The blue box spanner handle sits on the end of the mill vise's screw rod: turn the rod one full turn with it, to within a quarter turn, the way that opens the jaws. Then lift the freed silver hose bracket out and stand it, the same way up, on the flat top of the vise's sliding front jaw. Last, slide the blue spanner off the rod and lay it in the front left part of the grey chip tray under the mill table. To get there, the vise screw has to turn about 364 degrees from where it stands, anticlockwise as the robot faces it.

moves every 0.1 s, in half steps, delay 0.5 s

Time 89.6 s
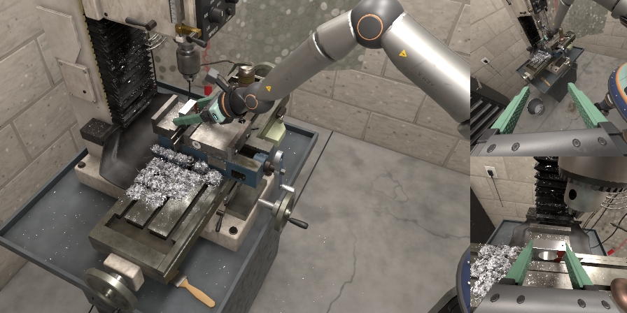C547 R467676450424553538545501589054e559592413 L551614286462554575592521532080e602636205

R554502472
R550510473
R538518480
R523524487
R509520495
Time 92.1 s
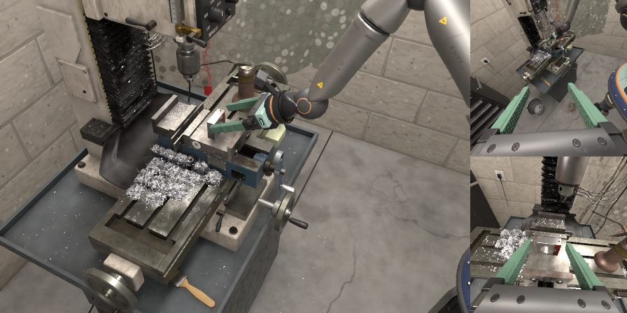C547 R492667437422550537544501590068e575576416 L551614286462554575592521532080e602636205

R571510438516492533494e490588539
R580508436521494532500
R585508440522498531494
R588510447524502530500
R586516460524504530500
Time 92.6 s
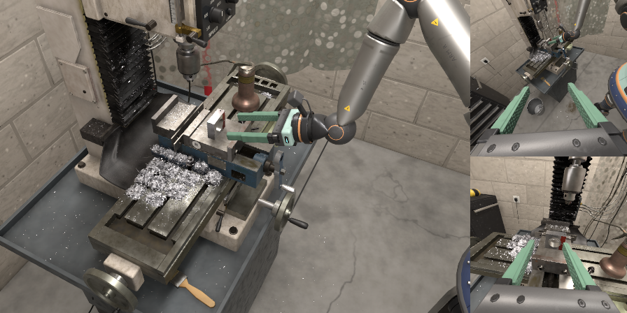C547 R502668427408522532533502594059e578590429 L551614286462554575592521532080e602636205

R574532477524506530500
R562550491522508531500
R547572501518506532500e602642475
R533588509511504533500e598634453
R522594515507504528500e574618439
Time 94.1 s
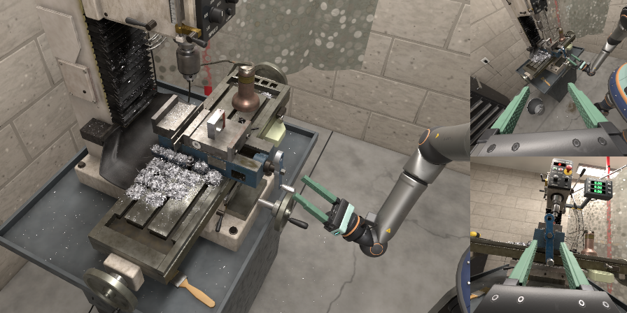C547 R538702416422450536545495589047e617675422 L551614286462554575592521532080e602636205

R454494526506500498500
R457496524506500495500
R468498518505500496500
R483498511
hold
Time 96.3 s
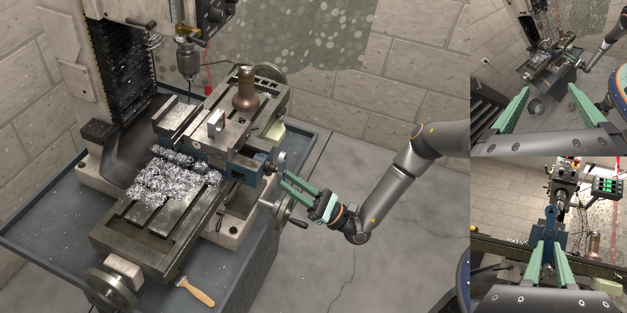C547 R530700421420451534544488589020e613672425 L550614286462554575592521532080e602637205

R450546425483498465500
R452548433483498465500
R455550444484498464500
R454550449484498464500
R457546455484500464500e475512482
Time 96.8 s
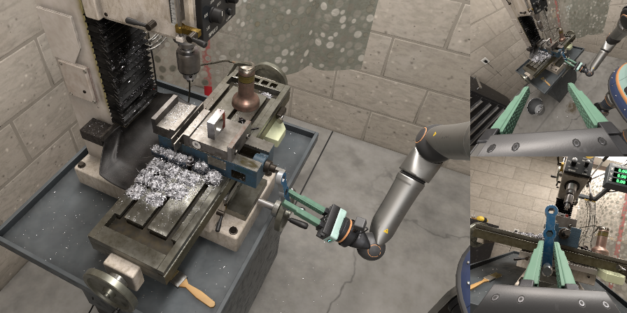C547 R527706405412470535541486590020e614675422 L551614286462554575592521532080e602636205

R456546461483500462500
R457546468481500464500
R459546474483502465500
R459544481483502465500
R459542487483502465500
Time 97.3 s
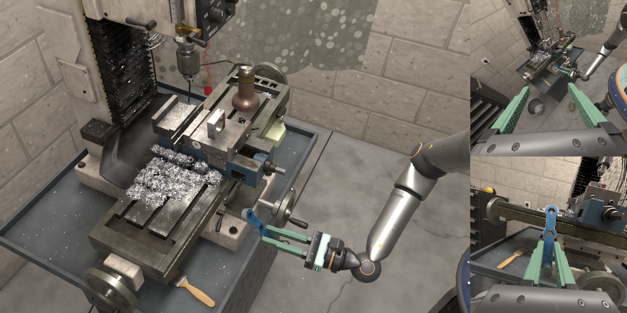C547 R514720390407506537536488593020e610681415 L551614286462554575592521532080e602636205

R455540495483504465500
R456538499484504464500
R456536509483506465500
R455534518483506465500
R457530526481508467500
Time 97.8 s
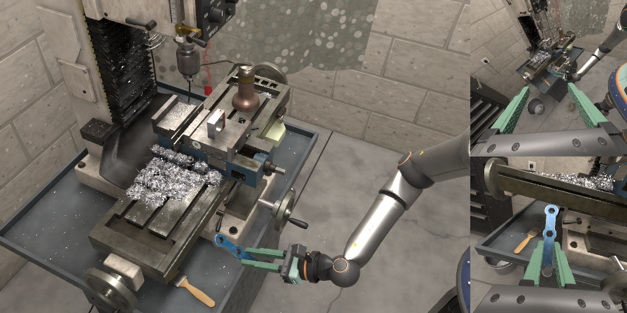C547 R501733383417545533533492594020e601683410 L551614286462554575592521532080e602636205

R458526531481510467500
R467524532481512469500
R476522527482512474500
R487524516488510482500
R494524505491506489500
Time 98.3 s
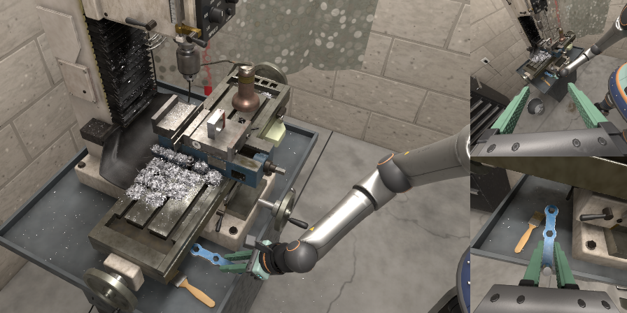C547 R489742387438573528537496593020e587681407 L551614286462554575592521532080e602636205

R500530500
R500532500
R501524502
hold
hold
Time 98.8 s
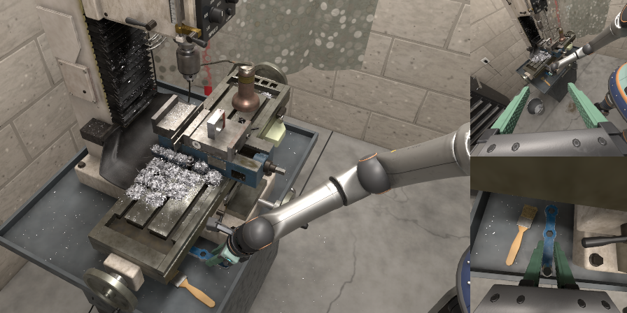C547 R484748392455586522544500590020e576677402 L551614286462554575592521532080e602636205

hold
R500500500
R500504500
R499508498
R500510500
R500510500
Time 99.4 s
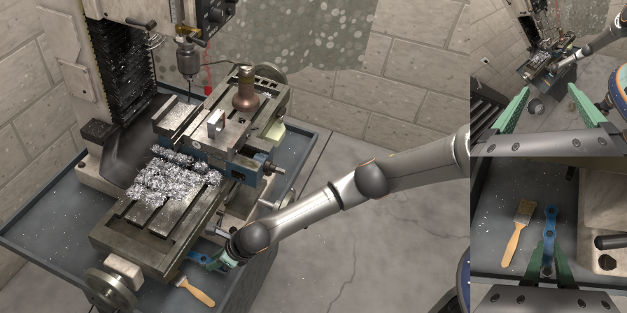C547 R484753392455586522544501590020e575678400 L551614286462554575592521532080e602636205

R500510500
R499510498
R502510499
R502510499
R501510502
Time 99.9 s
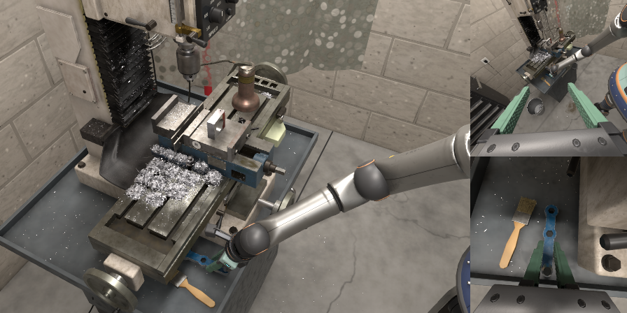C547 R484755393455586522544500590020e575678399 L551614286462554575592521532080e602636205

R503514500500500497500
R500500500500500500500
hold
R500500503500500497500
R501500502
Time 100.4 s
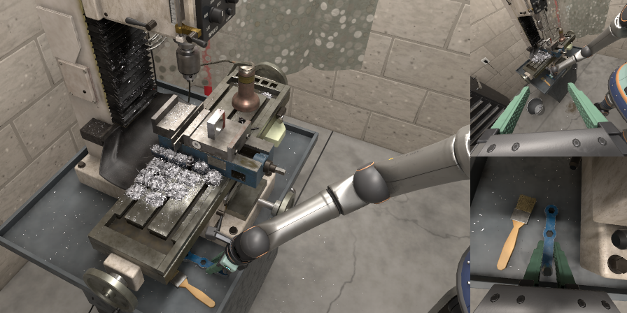C547 R483757392454586522545501590020e575679398 L551614286462554575592521532080e602636205

hold
hold
R502500499499500498520
hold
hold
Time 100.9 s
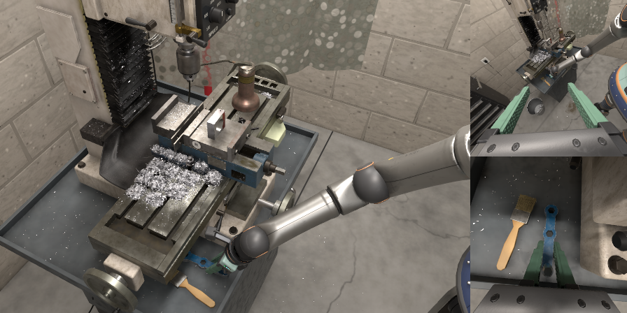C547 R483757392455586522545500590020e574679398 L551614286462554575592521532080e602636205

hold
hold
hold
R500498500
R503488500
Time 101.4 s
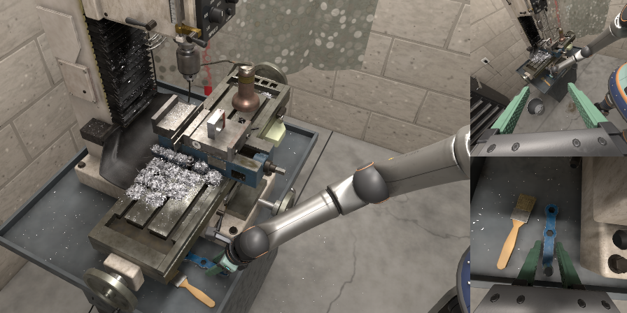C547 R484757392455587522545500590040e574679398 L551614286462554575592521532080e602636205

R509472498
R517454492
R527442486
R544438478500502500500
R553440473
R553446473
R547454478
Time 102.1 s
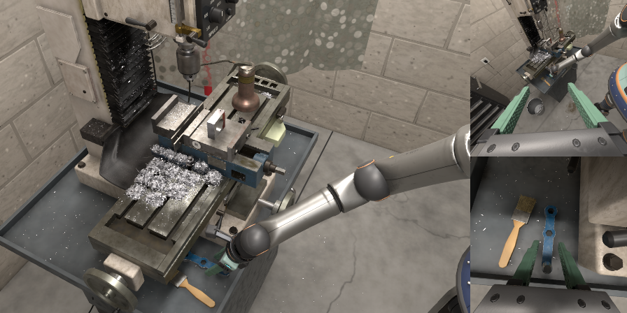C547 R485753392455587522545500590040e577678402 L551614286462554575592521532080e602636205

R533468484
R520480489
R509492495
hold
R500500500
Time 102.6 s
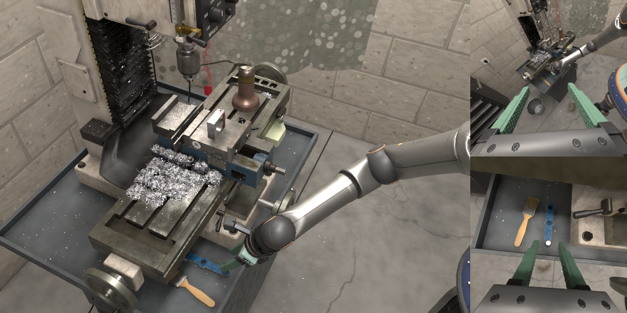C547 R497737385455587522545500589040e584676412 L551614286462554575592521532080e602636205

hold
hold
hold
hold
hold
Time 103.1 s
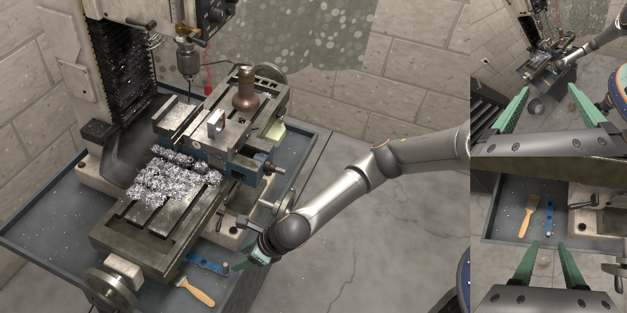C547 R501733384455587522545500589040e585676413 L551614286462554575592521532080e602636205

hold
hold
hold
hold
hold
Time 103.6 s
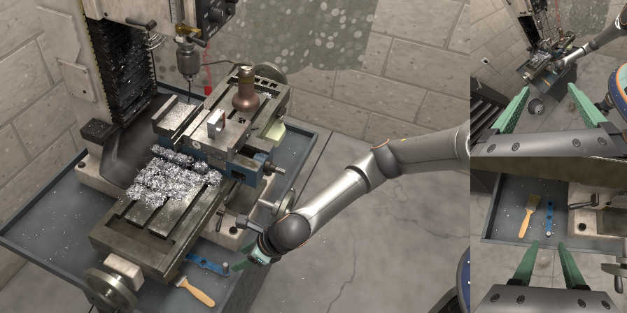C547 R501733383455587522545500589040e585676413 L551614286462554575592521532080e602636205

hold
hold
hold
hold
hold
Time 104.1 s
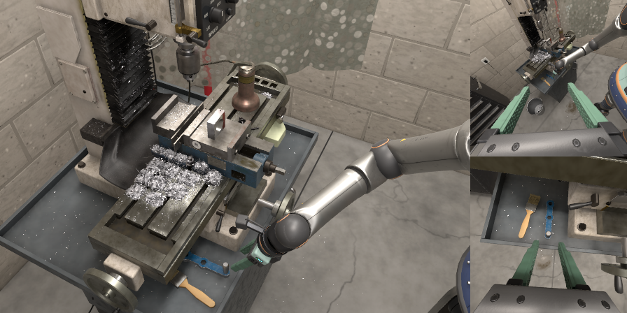C547 R501733383455587522545500589040e585676413 L551614286462554575592521532080e602636205

done
